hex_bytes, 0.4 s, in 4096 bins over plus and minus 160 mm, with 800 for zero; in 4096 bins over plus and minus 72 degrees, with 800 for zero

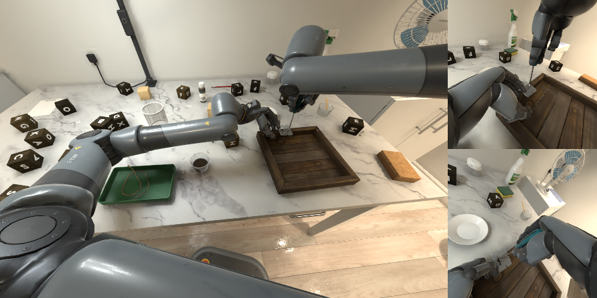R 253 302 448, 1 100 0, 82 0 57, 1, tips 25 36 122, 25 62 126, 6 45 119, -14 43 56. L 184 373 408, 66 69 -29, -43 3 -90, 34, tips 17 -22 124, 26 -72 125, 6 -72 124, -15 -73 121. Base. Head 13 50. Camera 439, 0 76 65, 100 0 0

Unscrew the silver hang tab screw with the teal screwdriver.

7D77F180380780051EFE7800800800800800800800800800800800800800800800800800800A3F800800800800800800800800800800800800800800800800800
